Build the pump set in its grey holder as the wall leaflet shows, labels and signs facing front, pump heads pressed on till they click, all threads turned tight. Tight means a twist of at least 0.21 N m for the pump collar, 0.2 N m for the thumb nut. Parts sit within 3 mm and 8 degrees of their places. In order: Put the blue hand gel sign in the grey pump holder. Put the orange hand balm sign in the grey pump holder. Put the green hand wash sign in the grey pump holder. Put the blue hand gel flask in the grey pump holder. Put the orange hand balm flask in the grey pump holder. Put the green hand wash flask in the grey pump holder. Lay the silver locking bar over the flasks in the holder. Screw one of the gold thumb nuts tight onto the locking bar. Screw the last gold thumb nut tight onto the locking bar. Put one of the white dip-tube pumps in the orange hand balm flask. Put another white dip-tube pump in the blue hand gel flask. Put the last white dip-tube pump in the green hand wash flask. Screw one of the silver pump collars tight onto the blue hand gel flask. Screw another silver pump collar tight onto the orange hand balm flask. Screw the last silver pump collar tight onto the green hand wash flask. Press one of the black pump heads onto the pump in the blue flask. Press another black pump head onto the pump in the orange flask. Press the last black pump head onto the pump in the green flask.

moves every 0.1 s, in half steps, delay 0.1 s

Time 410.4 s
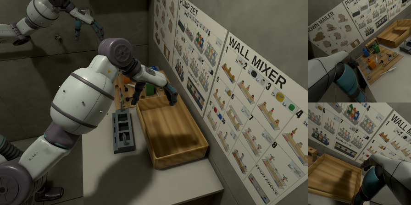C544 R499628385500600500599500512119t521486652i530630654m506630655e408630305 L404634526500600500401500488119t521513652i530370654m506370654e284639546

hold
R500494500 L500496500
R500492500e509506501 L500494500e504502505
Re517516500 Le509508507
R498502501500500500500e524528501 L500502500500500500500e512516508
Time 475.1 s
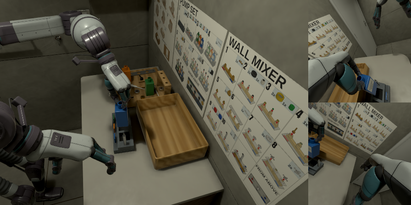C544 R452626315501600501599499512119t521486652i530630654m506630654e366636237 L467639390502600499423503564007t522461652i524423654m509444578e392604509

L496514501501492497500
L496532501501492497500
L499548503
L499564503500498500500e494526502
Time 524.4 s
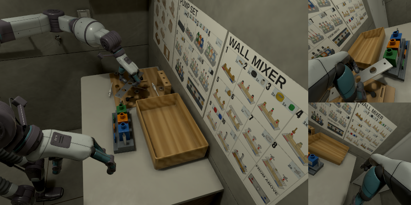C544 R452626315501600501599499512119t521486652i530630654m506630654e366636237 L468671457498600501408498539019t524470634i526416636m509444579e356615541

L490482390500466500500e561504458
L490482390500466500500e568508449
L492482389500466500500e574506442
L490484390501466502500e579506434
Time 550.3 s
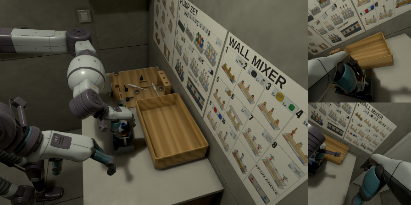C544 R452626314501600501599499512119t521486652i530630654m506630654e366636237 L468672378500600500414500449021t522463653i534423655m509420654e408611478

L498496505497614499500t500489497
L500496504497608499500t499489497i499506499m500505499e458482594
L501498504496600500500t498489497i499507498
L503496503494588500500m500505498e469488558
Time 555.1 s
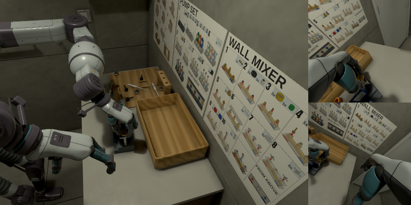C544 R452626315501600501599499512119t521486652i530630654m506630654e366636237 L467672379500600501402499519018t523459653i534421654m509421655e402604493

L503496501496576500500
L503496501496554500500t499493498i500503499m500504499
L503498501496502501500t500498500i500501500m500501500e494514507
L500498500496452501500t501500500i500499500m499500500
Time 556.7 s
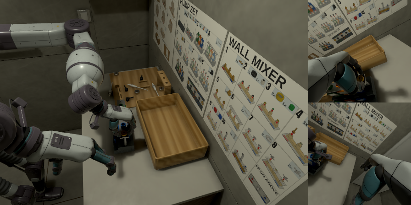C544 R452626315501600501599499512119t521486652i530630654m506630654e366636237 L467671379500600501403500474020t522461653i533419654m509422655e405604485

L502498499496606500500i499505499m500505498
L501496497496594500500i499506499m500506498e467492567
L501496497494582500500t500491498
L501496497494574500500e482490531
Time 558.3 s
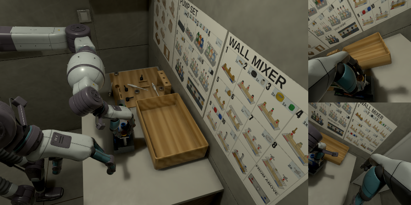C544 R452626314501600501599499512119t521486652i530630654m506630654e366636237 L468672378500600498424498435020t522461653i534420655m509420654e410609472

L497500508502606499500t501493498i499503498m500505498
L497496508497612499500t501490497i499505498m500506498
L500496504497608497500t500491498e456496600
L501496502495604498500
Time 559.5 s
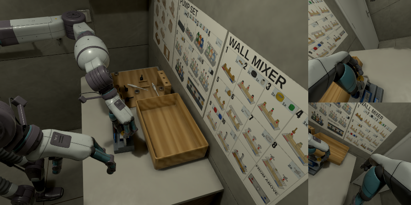C544 R452626315501600501599499512119t521486652i530630654m506630654e366636237 L467671379500600499410500544020t522461653i534421654m508420654e399605498

L501504497504398500500t500502500i500498500m500498500e538508424
L501502497504390500500
L501500497504384500500t499499500i500498500m501502500e544512390
L501500497506382500500t499497500m501504500e540512380
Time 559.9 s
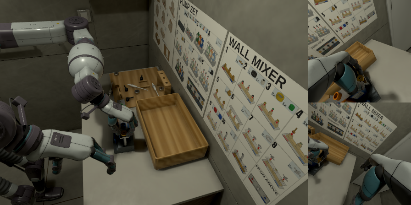C544 R452626315501600501599499512119t521486652i530630654m506630654e366636237 L468671379499600498404499473024t522462653i534419654m509418654e407608481

L501498497506400500500i500498500m500505500e534488391
L499500498506442500500t500502500m500505500
L500498500t501499499i500500501m500502499
Lt502494498i500503500m500503498
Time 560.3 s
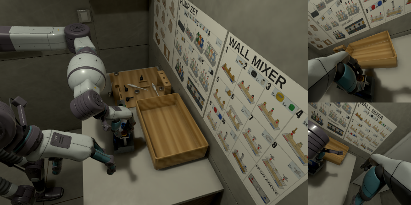C544 R452626314501600501599499512119t521486652i530630654m506630654e366636237 L468671378500600499433499426023t521462653i534417654m509421655e411607468

Lt502489497i499505499m499505497
L500500500502516499500t501491498m499504498e498486512
L503498501500558500500t500494499i500501499m500502499
L503498503498596501500e475468592
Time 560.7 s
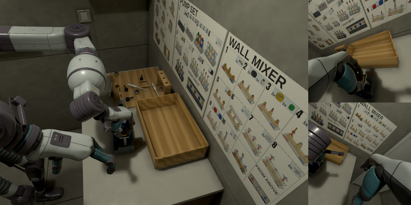C544 R452626314501600501599499512119t521486652i530630654m506630654e366636237 L468671378500600500427500431019t522460652i533419654m508422654e410605471

L501498504497612499500t501493499i500501500m500503500
L501498504496614500500t501491498m500503499e459482607
L501498502496610500500t501490498i499502500m500504499
L503498501496602500500e461484580
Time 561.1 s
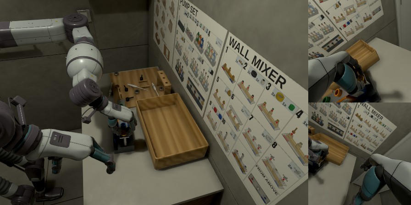C544 R452626315501600501599499512119t521486652i530630654m506630654e366636237 L467671379500600501400500492019t522460653i533419654m508422654e405601487

L504498499495588498500i500504499m500505498e471474557
L504496499494578500500t500490497
L502498499494570500500t500490497m500504499e486492525
L501498497496528500500t500496499i499501500m500502500e491522515
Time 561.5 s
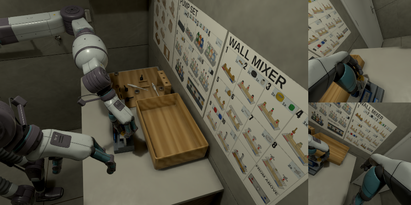C544 R452626315501600501599499512119t521486652i530630654m506630654e366636237 L468672379500600502420499560018t522459653i534420654m508423654e399596499

L499498498498472501500t500501500i499499500m500499500e498552501
L499502496499434503500
L499504496500416500500t501501500i500498500
L500502496502406499500t501501500i500498500m500499500
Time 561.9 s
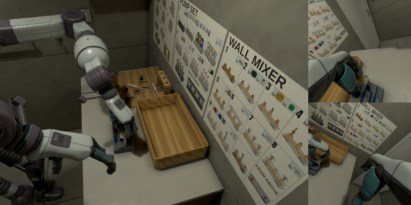C544 R452626315501600501599499512119t521486652i530630654m506630654e366636237 L468671379499600500409499542020t521461653i533419654m508421654e400604497

L500504496503398501500t501502500i500497500m500498500e536512423
L500502496504390500500t501502500i500498500m500497500
L501500497504384500500t501500500i501501501m501503500e543514388
L500502496506382500500t500501500i501502501e540512380
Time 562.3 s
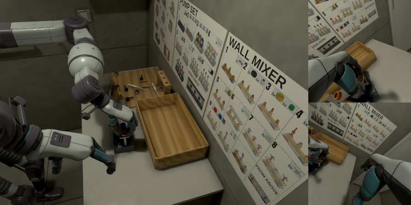C544 R452626315501600501599499512119t521486652i530630654m506630654e366636237 L468671379499600498402499481024t522463653i533417654m508420654e405606486

L501500497506424500500i501503500e529480417
L499498498504510499500i500505500
L499498503502580499500i500505500m500501500
L496498506499610498500i500504500
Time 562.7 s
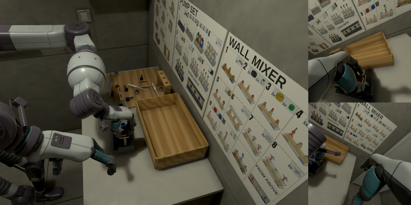C544 R453626314501600501599499512119t521486652i530630654m506630654e366636237 L468672378500600500415499447022t522464653i534421655m509422655e408604477

L498498505497614499500i500505500e458490603
L499498503497608499500t500497499i499502499m500503498
L499496498496600500500t500492498i499505498m499505498e462490578
L499500498494588500500t501489497i499507497m499506497
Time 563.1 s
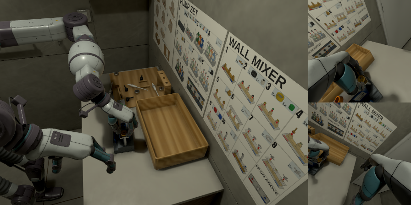C544 R452626315501600501599499512119t521486652i530630654m506630654e366636237 L468671379500600502401500513021t522463653i534421655m509422655e403602492

L500498500494578500500m499505498e478494541
L501498502494566500500t501493498i499504499m500504499
L500498500496518501500t500498500i499501500m500501500e494512511
L497502499498464501500t500501500i500499500m500499500
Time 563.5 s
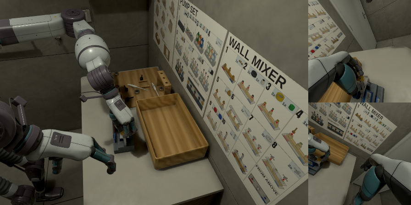C544 R452626315501600501599499512119t521486652i530630654m506630654e366636237 L468671379500600501426500567016t522460652i534423654m508425654e398601500

L497504497500430500500t499502500i500499500m500498500
L499502498500414500500t500502500i500499500
L500504500503404501500t500502500i500498500m500499500e530510441
L499504498503396501500t500503500i500497500m500499500
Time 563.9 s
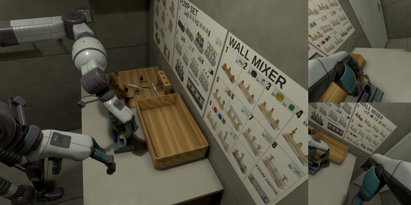C544 R452626315501600501599499512119t521486652i530630654m506630654e366636237 L468671379500600499403500524020t521462652i534421654m508422654e402605494

L501502497504388500500t501502501i500499500m501499500e543510399
L500502496506384500500t501498501
L502498495506384500500i499500500e541502378
L499498498506440500500t500496500i500499500e524472430
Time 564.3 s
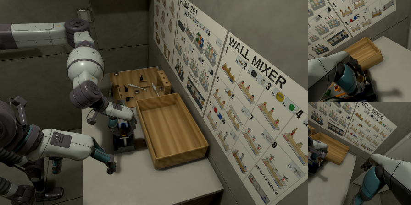C544 R452626315501600501599499512119t521486652i530630654m506630654e366636237 L468671378500600498414499448023t521463653i534420654m509420654e409608474

L500496500504526499500t500496500
L500496504502590499500t500496500
L497498508499612498500t500498500i500501500
L500498506497612497500t500494498i499504499m499504499e458492603
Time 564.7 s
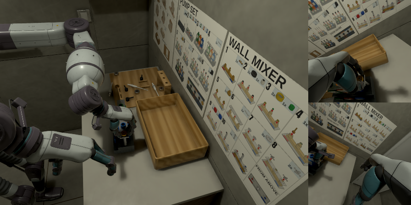C544 R452626314501600501599499512119t521486652i530630654m506630654e366636237 L468672378499600500409499459021t522461653i534419654m509419654e408603478

L501498504496606500500t500490497i499506499m499506498
L503498501496598500500e463492573
L503498501496588500500t500490497i499505499m500505498
L503496501496578500500
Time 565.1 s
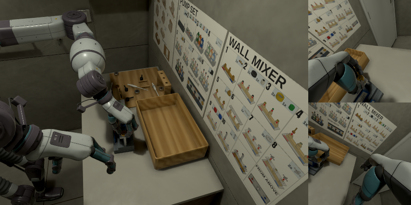C544 R452626315501600501599499512119t521486652i530630654m506630654e366636237 L467672379500600502406499533018t522459653i533421654m508422654e401601496

L502498499496558500500t500493498i500503499m500503499
L502498499496506500500t500498500i500501500m500501500
L501500497496456501500t500501500i500499500m500499500
L501500497498426501500
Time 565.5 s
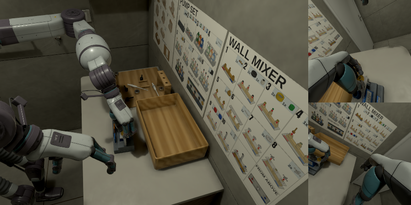C544 R452626315501600501599499512119t521486652i530630654m506630654e366636237 L468671379500600500420500560019t522460653i534421654m509421654e398602500

L499502498503412501500t500501500i500499500m500499500
L499502498503402501500i500498500m500499500
L500502496504394500500t501502500i500497500m500497500e541510414
L501502497504388500500t500499500i500501500m501500500
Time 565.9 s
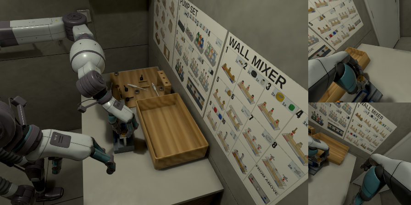C544 R452626315501600501599499512119t521486652i530630654m506630654e366636237 L468671379499600498400499502022t522462653i533419654m509420654e404605489

L502500495506384500500t500495500i500504500m500504500e542516384
L500500496506388500500t499498500m500504500e539496383
L500498496506456500500t500500499i500505500m500504500e519466445
L500500500504544499500t501496499i500501500m500501500
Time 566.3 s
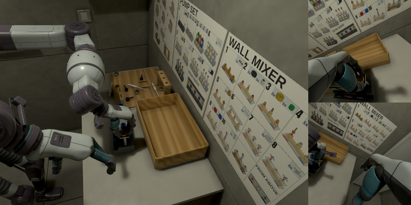C544 R452626315501600501599499512119t521486652i530630654m506630654e366636237 L468671378500600498422498437020t520461654i534421655m509421654e410607473

L500498504501600497500t501492498i500502499m500503499
L497500508499614498500t501489498i499502499m500504498
L500498504497612499500t500489498i499504499m500505498e459494603
L501498504496606500500t499489497i499505498
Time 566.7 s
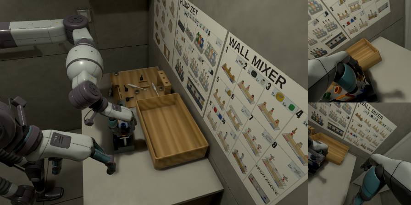C544 R452626315501600501599499512119t521486652i530630654m506630654e366636237 L467671378500600501400500493018t523459653i534421655m509421655e404601489

L503498503496596500500i499506498m500506498e464494571
L503496503496584500500
L503496503496576500500
L503498501496550500500t499493498i500503499m500503498
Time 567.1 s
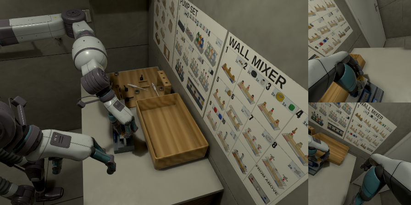C544 R452626315501600501599499512119t521486652i530630654m506630654e366636237 L467672379500600502417499555017t523460653i533422654m509422655e399600499

L503498501496494501500t500499500i500501500m500501500
L502500499498446501500t500501500i500499500m500499500
L500500500500422500500
L499502498503410501500t500501500i500498500m500499500
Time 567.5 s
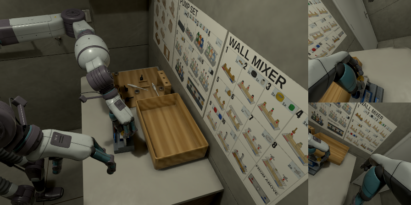C544 R452626315501600501599499512119t521486652i530630654m506630654e366636237 L468671379500600500412500547021t522462654i534422654m509421655e399602498

L499502498503402501500m500499500
L501504497503394501500t500504500i500496500m500496500e540512413
L501504497504386500500t499497500i500500501m500503500
L500502496506384500500t499494500i500504501m500506500e543520381
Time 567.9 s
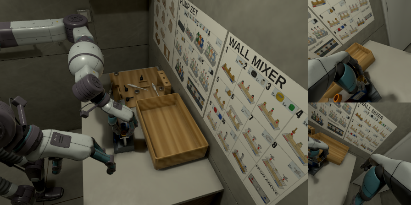C544 R452626315501600501599499512119t521486652i530630654m506630654e366636237 L468671379499600498401499488024t522463654i534419654m509419655e404604488

L500500494507392501500t500498499i500505500m500506499e535512384
L501500497506430500500t501500499i500506499m500503499
L499500498504470500500t502494499i500503499m500503499e510492461
L498500501t502489498i499503499m499505498
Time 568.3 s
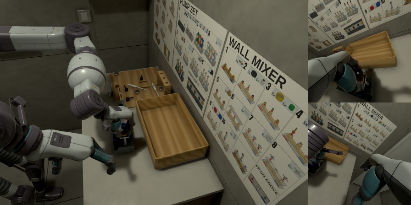C544 R452626314501600501599499512119t521486652i530630654m506630654e366636237 L468671378501600499433500426020t520463653i534423655m509422655e411607468

Lt502484497i499505499m499507498
L500500500503508501500t501488497i499504499m500506498
L500502500500546500500i499505499
L501502502500586500500e478474584
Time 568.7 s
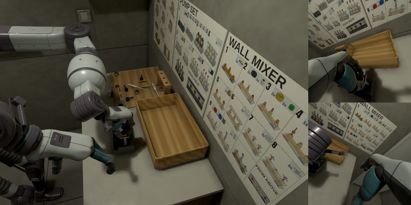C544 R452626314501600501599499512119t521486652i530630654m506630654e366636237 L468671378500600500430500429018t521460654i534422655m509422655e411605470

L500500504497610499500m500507497
L499500503497616499500t501488496i499505498e460480609
L501500502496612500500t501486496i499506498
L500498500496604500500e459488586
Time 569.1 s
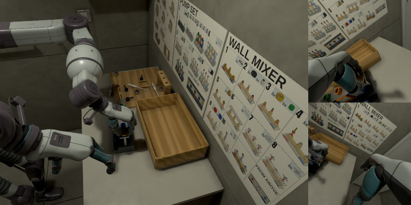C544 R452626315501600501599499512119t521486652i530630654m506630654e366636237 L468671379500600502400500497017t521460653i534422655m509423655e404601490

L502498499494592500500e468476565
L502496499494580500500e477472544
L502498499494572500500
L501496497496544500500t500493498i499504499m500504499e490512519
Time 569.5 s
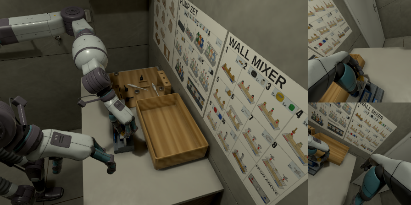C544 R452626315501600501599499512119t521486652i530630654m506630654e366636237 L468672379500600502417499556017t521460653i534422655m509423655e399597499

L499498498498490501500t500499500i500501500m500501500e496546506
L499500498498444501500t500501500i500499500m500499500
L499500498500420500500
L499500496502408499500t501501500i500499500m500499500
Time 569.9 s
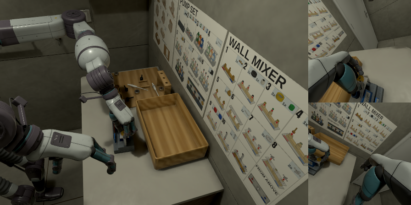C544 R452626315501600501599499512119t521486652i530630654m506630654e366636237 L468671379499600500411500546020t520462654i534421655m509422655e399603498

L499502496502400499500i500499500m500499500
L501504497502392499500t500504500i500495500m500496500e540516411
L501502497504386500500t501496500i499502500m500502499
L500500496504382500500t501493499i499502499m500502499e542516380
